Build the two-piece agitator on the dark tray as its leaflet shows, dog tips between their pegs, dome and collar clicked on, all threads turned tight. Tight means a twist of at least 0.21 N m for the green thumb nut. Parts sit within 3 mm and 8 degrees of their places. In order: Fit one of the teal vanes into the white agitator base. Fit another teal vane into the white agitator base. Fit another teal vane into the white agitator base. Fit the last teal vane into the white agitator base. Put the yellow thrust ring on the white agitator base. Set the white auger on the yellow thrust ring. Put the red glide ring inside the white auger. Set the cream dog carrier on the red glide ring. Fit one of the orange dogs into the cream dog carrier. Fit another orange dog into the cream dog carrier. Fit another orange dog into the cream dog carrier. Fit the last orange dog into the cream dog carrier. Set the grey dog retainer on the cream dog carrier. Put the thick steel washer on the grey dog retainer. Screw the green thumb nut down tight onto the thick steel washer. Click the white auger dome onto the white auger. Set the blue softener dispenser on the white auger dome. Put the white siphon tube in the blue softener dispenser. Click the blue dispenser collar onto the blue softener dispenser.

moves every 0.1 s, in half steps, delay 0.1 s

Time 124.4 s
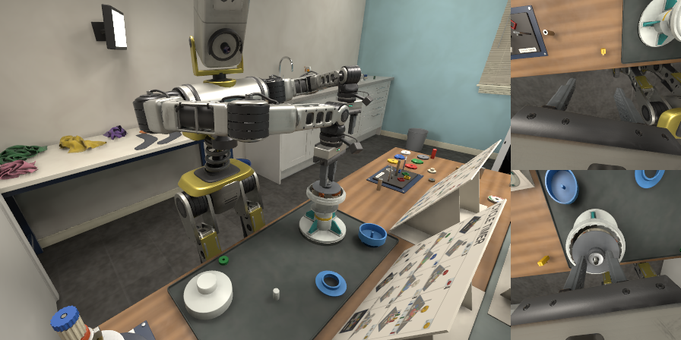C525 R554596419500600499429499429035e496532378 L583577479500600500407500463070e562537546

R500496500500500500513
R500478500
R496460499
R473456489
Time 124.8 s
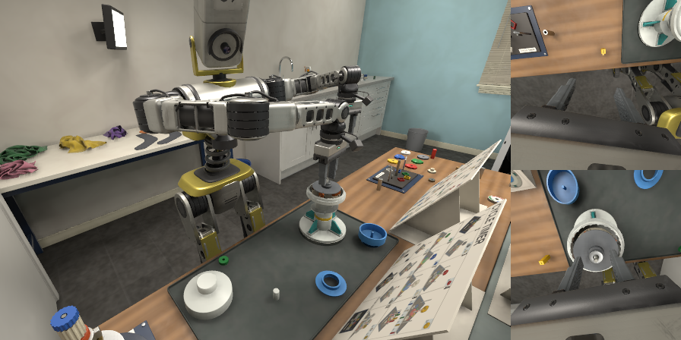C525 R554592419500600499429499429048e496531377 L583577479500600500407500463070e562537546

R449468480e466470456
R428502470
R417532465
R411546464
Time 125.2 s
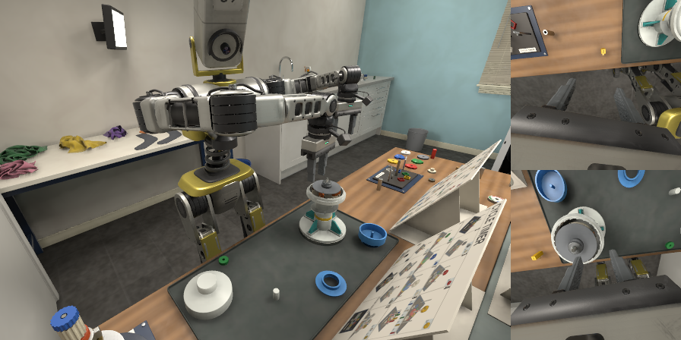C525 R541589414500600499430499429048e489526369 L583577479500600500407500463070e562538546

R411548464
R411548464
R411548464
R411548464
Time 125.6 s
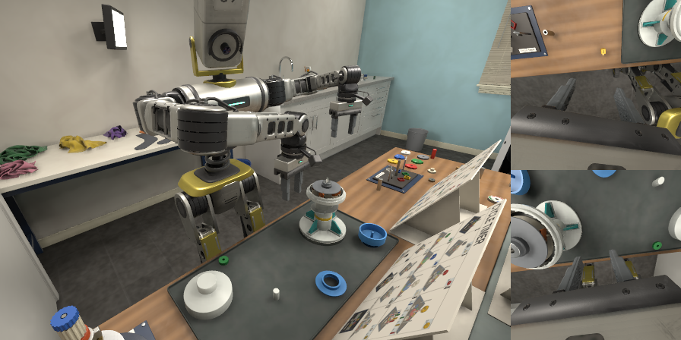C525 R522600406500600499429500429048e476530356 L583577479500600500407500463070e562538546

R411546464
R411546464
R411546464
R411546464e416514471
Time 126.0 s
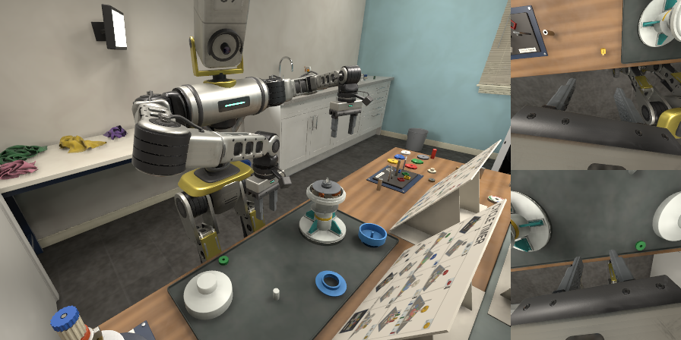C525 R502610398500600499430499429048e460534347 L583577479500600500407500463070e562538546

R411546464e410516478
R411546464500500500500e404516484
R412550463
R423556467
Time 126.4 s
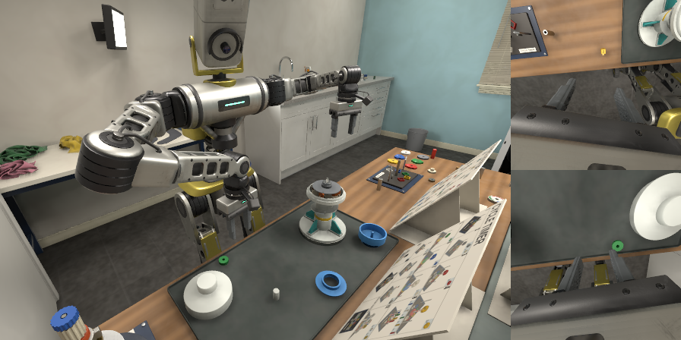C525 R483620390500600500429500429048e440538342 L583577479500600500407500463070e562537546

R437560474e423534504
R460560484e449546509
R482550492
R495528497
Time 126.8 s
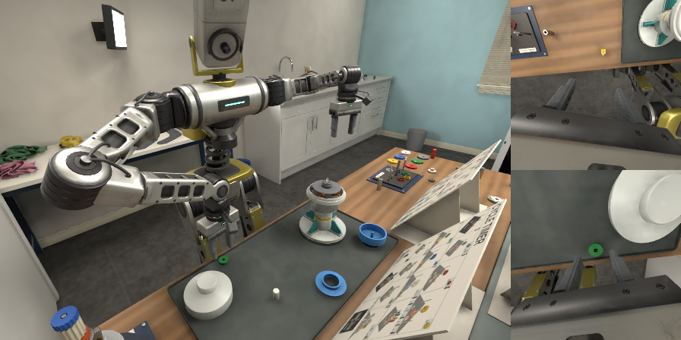C525 R472632386500600500429500429048e423545342 L583577479500600500407500463070e562537546

hold
hold
hold
R504512501502500500500
R506524501
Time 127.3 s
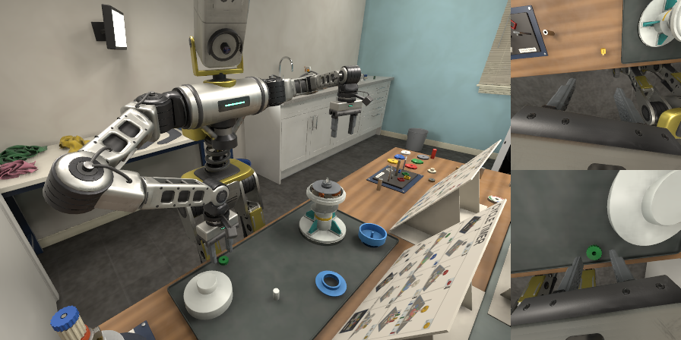C525 R471635385500600500429500429048e423548343 L583577479500600500407500463070e562538546

R504530501
R502526500
R500516500
hold
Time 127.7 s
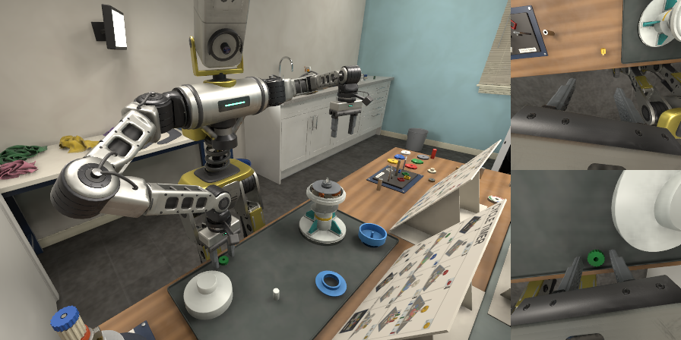C525 R472641386500600500429500429048e425551343 L583577479500600500407500463070e562538546

hold
R500498500500498500460
R500500500500498500460
R498500500500500500467
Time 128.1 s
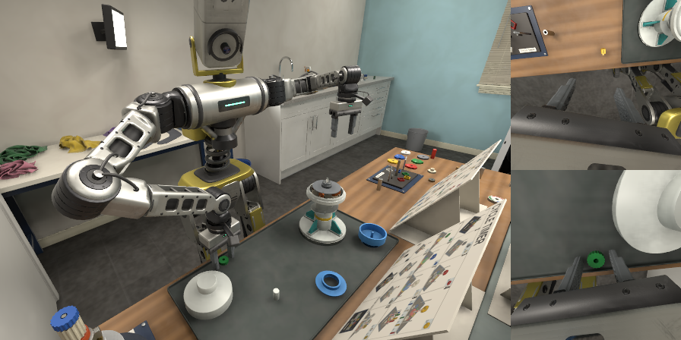C525 R472641386500600500430500429047e425551343 L583577479500600500407500463070e562538546

hold
R500496500
R500478500
R502454500
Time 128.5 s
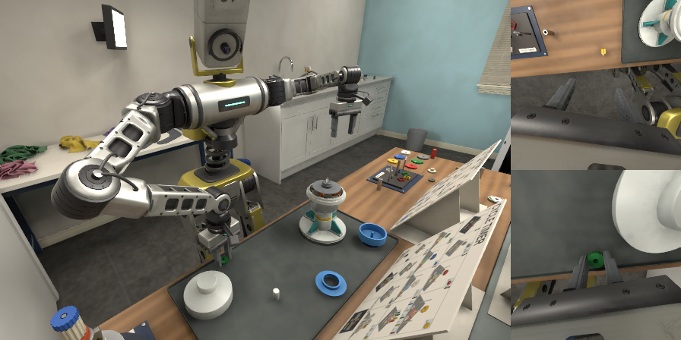C525 R472641386500600500430500429027e425551343 L583577479500600500407500463070e562538546

R509432502500498500500
R520420506500494500500
R540420516500486502500
R563426526500476502500
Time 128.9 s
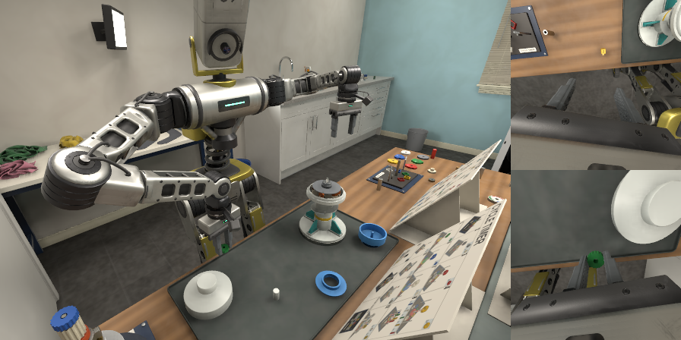C525 R474627386501600500431501427027e424544342 L583577479500600500407500463070e562538546

R581438534500470500500e602464501
R590448538500468500500e610466507
R594454537500466500500e606470518
R594454537500466500500
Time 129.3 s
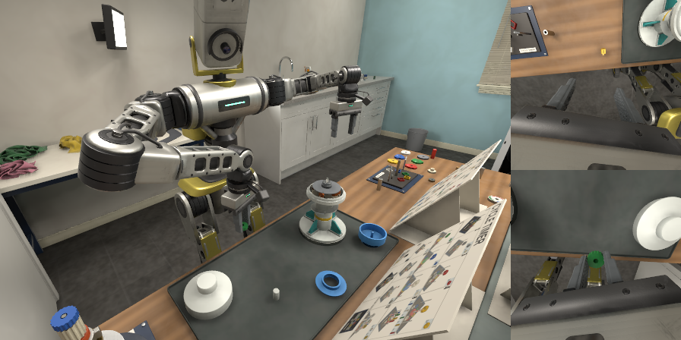C525 R490613393500600500448500415027e444536342 L583577479500600500407500463070e562537546

R592454538500466500500
R594454537502466498500
R594454537502466498500
R594454537500466500500
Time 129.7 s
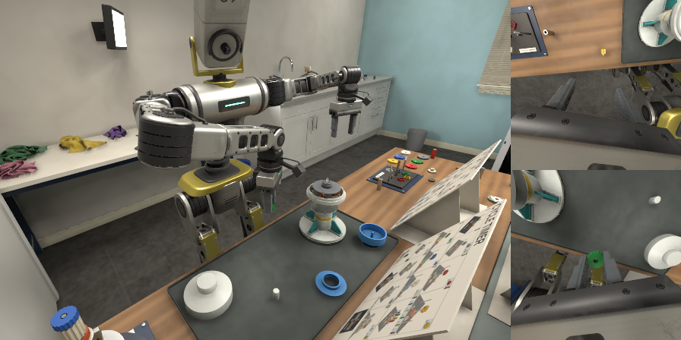C525 R510603401499600500471500404027e464531349 L583577479500600500407500463070e562538546

R592454538500466500500
R592456538500466498500
R592454538500466498500
R592454538500466498500
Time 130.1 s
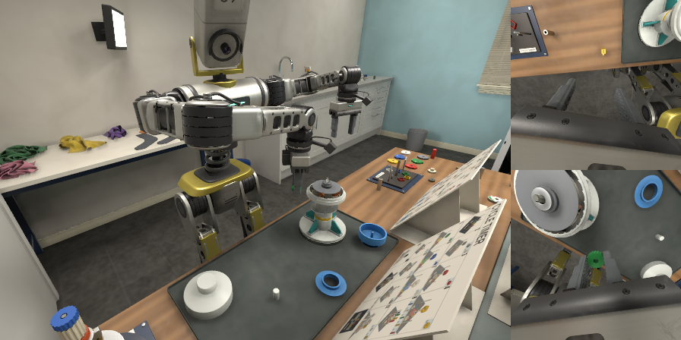C525 R530593409499600500497500400027e480528359 L583577479500600500407500463070e562538546

R591458536500466498500
R582468532500470500500
R558498522500480498500
R529526510500490498500
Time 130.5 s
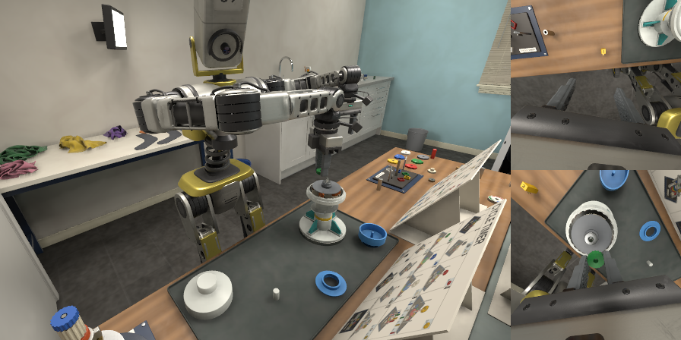C525 R550584417499600500522501402027e493526374 L583577479500600500407500463070e562538546

R511526502500496498500
hold
hold
hold
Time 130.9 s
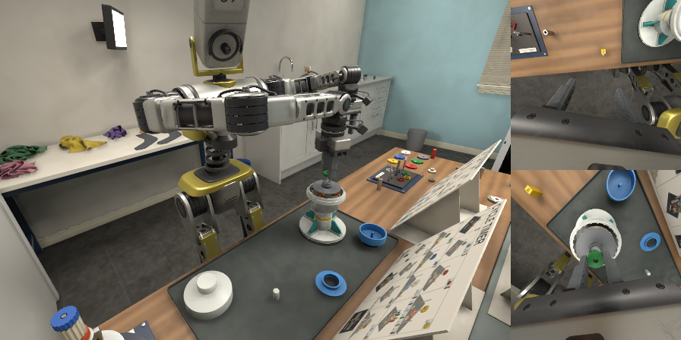C525 R554588419500600500526500404027e495528377 L583577479500600500407500463070e562538546

R498506500
R498512500
R500512500
R500512500
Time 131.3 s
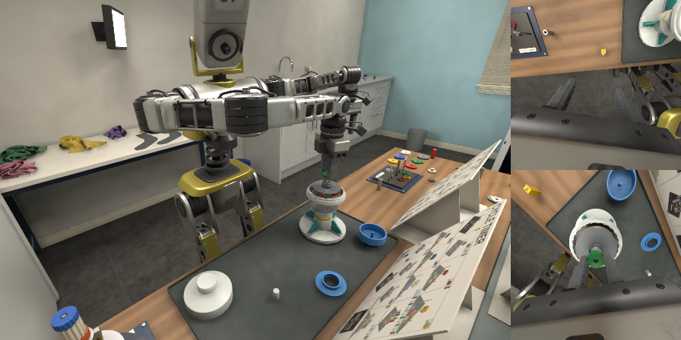C525 R553590419500600500526500404027e495529377 L583577479500600500407500463070e562538546

R500512500
R500512500
R500508500
hold
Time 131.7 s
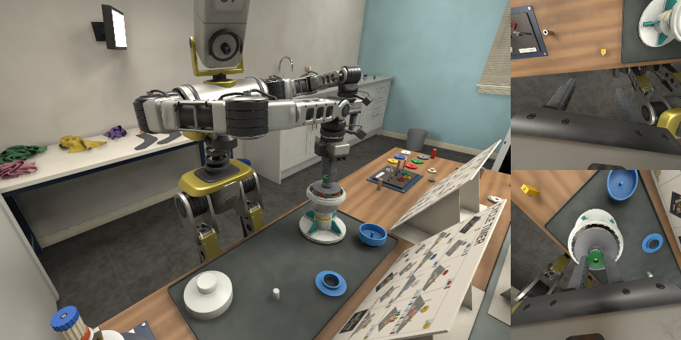C525 R554592419500600500526500404027e495530377 L583577479500600500407500463070e562538546

hold
R498502500500530500500
R498502500500562500500
R498502500500584500500
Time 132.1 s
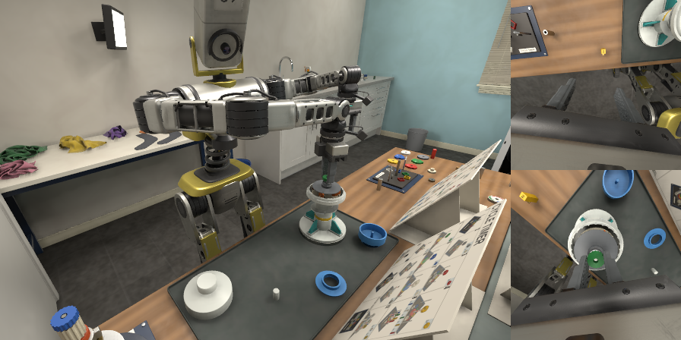C525 R554592419500600500518500402027e495530377 L583577479500600500407500463070e562538546

R498502500500598500500
R498502500500604500500
R498502500500604500500e500488502
R498502500500604502500
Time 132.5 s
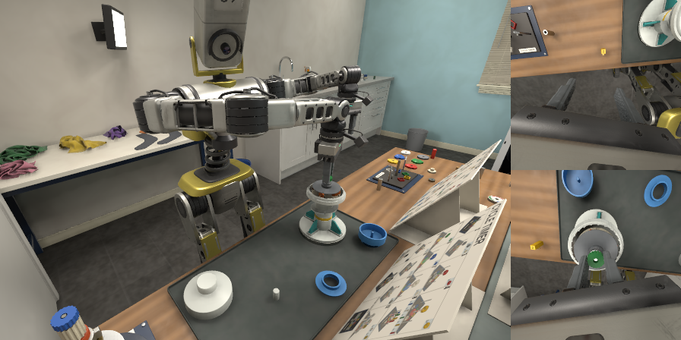C525 R554592419500600500443500418027e495529377 L583577479500600500407500463070e562538546

R498502500500604502500
R498502500500604500500
R498502500500604500500
R498502500500604500500
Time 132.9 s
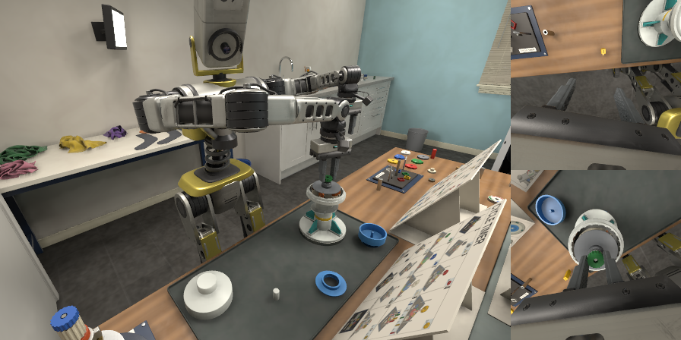C525 R554592419500600500402500481027e495527377 L583577479500600500407500463070e562537546

R498502500500604500500
R498502500500604500500
R498502500500604500500e501484506
R498502500500604500500
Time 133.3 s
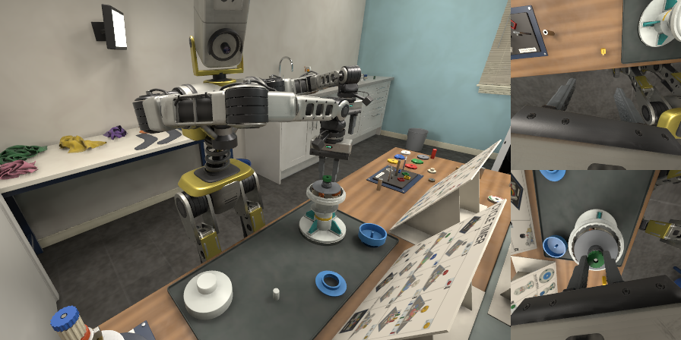C525 R554592419500600500417500555027e495525378 L583577479500600500407500463070e562537546

R498502500500602500500
R498502500500602500500
R498502500500604500500
R498502500500604500500
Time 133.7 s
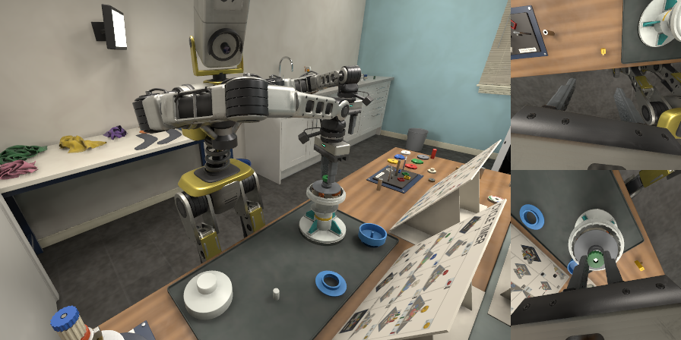C525 R554592419500600500479500598027e495522379 L583577479500600500407500463070e562537546

R498502500500604500500
R498502500500602500500
R498502500500602500500
R498502500500604500500
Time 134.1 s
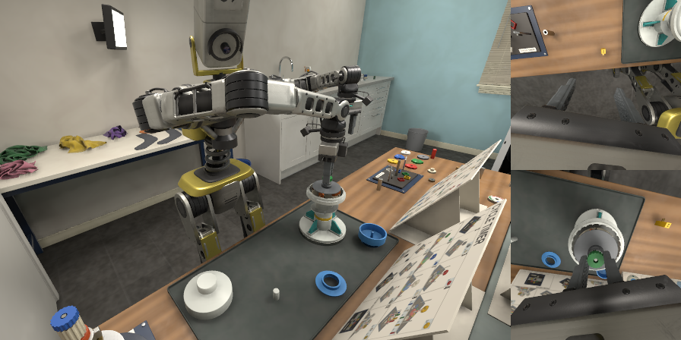C525 R554592419500600500553500585027e495520380 L583577479500600500407500463070e562537546

R498502500500604500500e501478512
R498502500500602500500
R498502500500602500500
R498502500500604500500
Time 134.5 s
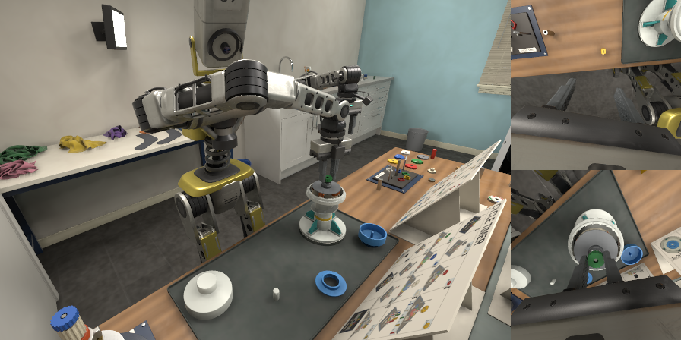C525 R554592419500600500597500523027e495516382 L583577479500600500407500463070e562537546

R498502500500602500500
R498502502500590500500
R498502502500574500500
R498502500500544500500
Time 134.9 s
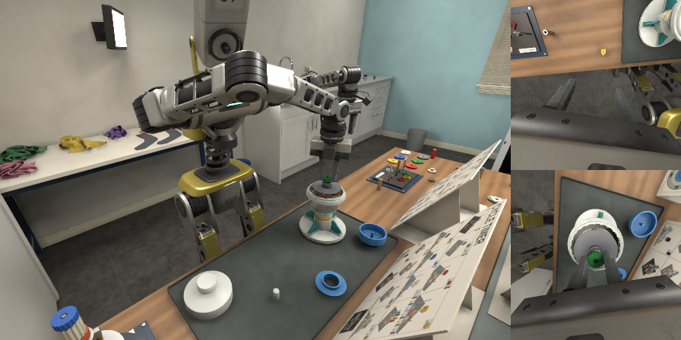C525 R554592419500600499589500454027e495512385 L583577479500600500407500463070e562537546

hold
hold
hold
R498502502500500500511
hold
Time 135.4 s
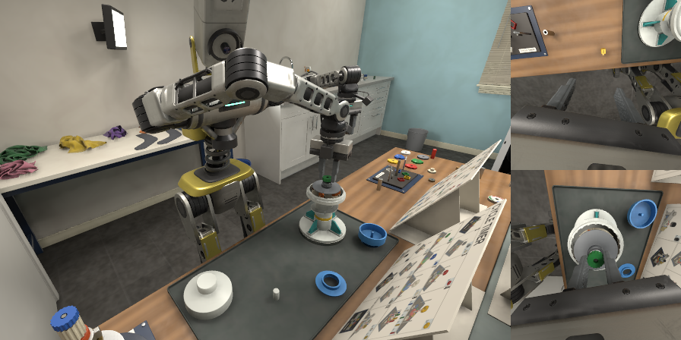C525 R554593419500600499582500443027e495511386 L583577479500600500407500463070e562537546

hold
R502500498500498500500
R502498498500482500500
R500498500500454500500
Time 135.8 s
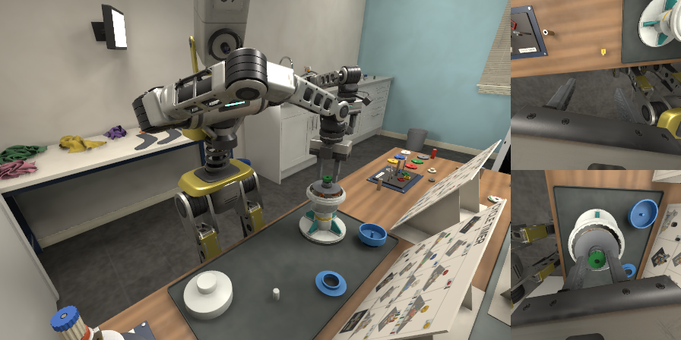C525 R553593419500600499582500443038e495511386 L583577479500600500407500463070e562537546

R500500500500428500500
R500502500500408500500
R500500500500400500500
R500500500500396500500
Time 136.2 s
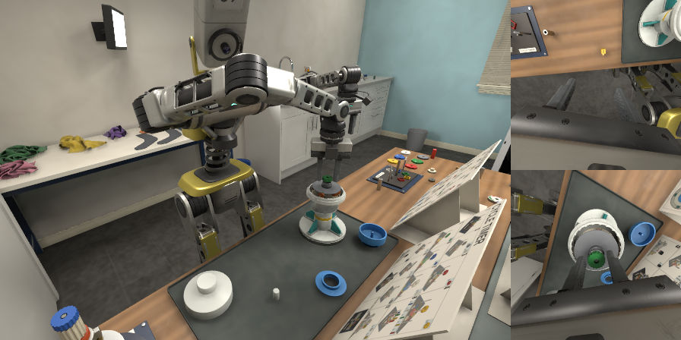C525 R553593419500600499599500489038e495514384 L583577479500600500407500463070e562537546

R500500500500396500500
R500500500500396500500
R500500500500396500500
R500500500500396500500
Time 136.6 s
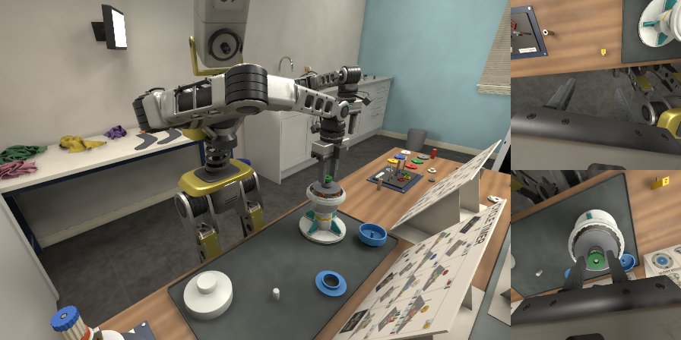C525 R553593419500600500578500562038e495518381 L583577479500600500407500463070e562537546

R500500500500396500500
R500502500500396500500
R500500500500398500500
R500500500500398500500
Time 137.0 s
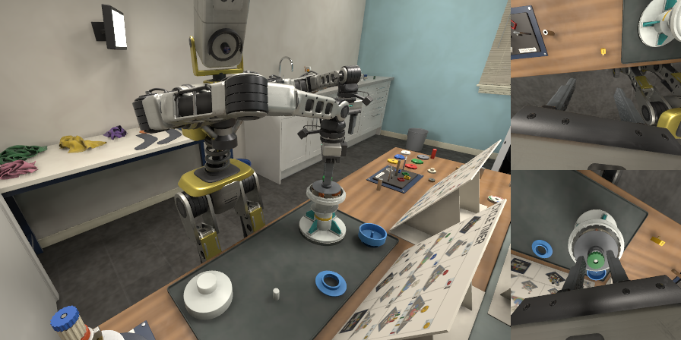C525 R553593419500600500521500598038e495521379 L583577479500600500407500463070e562537546

R500500500500396500500
R500500500500396500500
R500500500500396500500
R500500500500396500500
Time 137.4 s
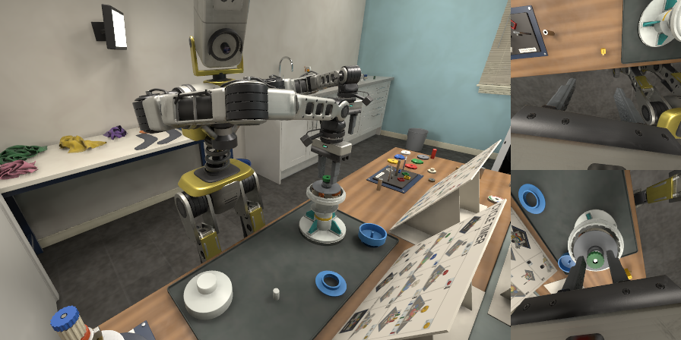C525 R553593419500600500439500579038e495524378 L583577479500600500407500463070e562537546

R500500500500396500500
R500500500500396500500
R500500500500396500500
R500500500500396500500
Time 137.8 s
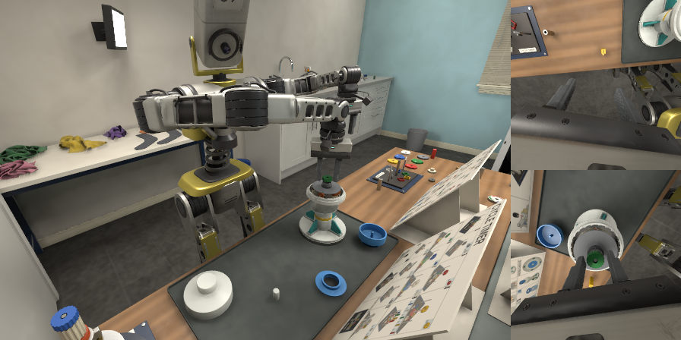C525 R553593419500600500401500513038e495527378 L583577479500600500407500463070e562537546

R500502500500396500500
R500502500500396500500
R500500500500396500500
R500500500500396500500
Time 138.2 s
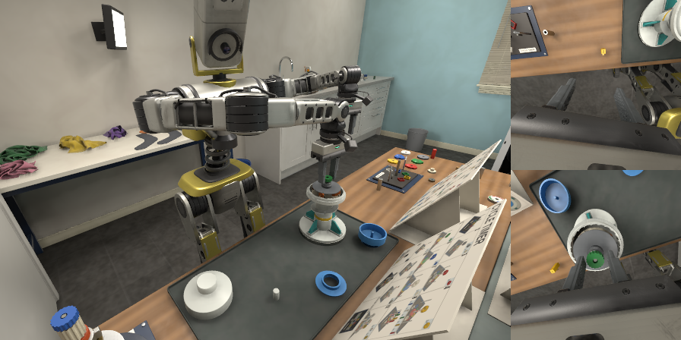C525 R553593419500600500421500439038e495529377 L583577479500600500407500463070e562537546

R500500500500396500500
R500500500500396500500
R500500500500404500500
R500500500498416500500
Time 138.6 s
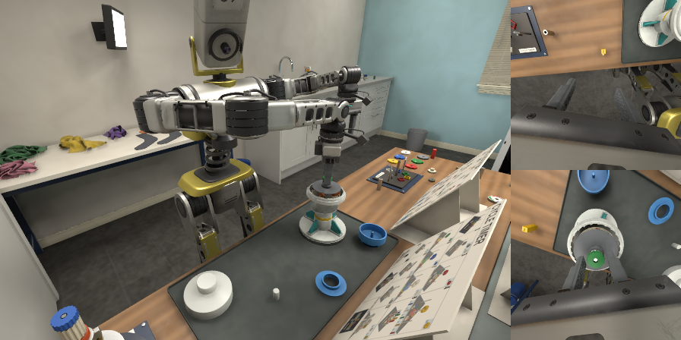C525 R553593419500600500486500401038e495530377 L583577479500600500407500463070e562537546

R500500500498440500500
R500500502500472500500
hold
R500500500
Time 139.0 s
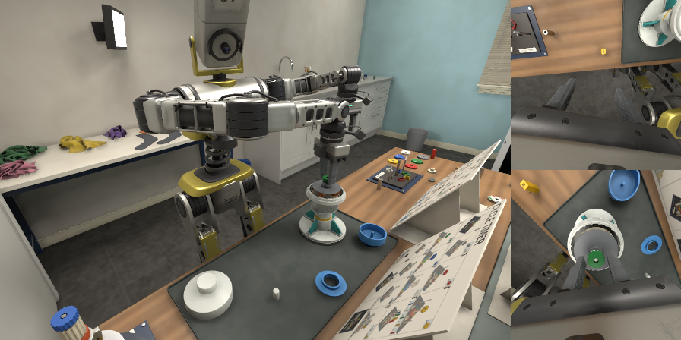C525 R553593419500600499530500405038e495531377 L583577479500600500407500463070e562537546

hold
hold
R500500498
R500500498500500500462
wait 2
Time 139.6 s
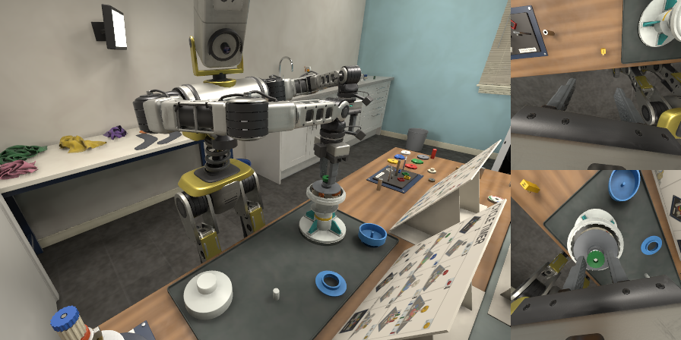C525 R553593419500600500530500405027e495531377 L583577479500600500407500463070e562537546

hold
R500500500500516500500
R500500500500546500500
R500500500500572500500
